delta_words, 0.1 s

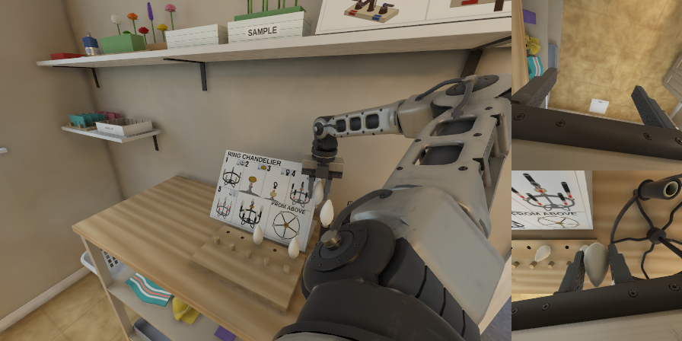R 192 325 545, 0 100 0, 96 0 -26, 33. L -347 59 17, 0 100 0, -47 0 -88, 110. Base. Head -62 24. Camera 1386, 0 41 91, 100 0 0

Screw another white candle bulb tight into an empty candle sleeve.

R right 57 up 19 away 11 ccw 20 close 3 L right 0 B500500500
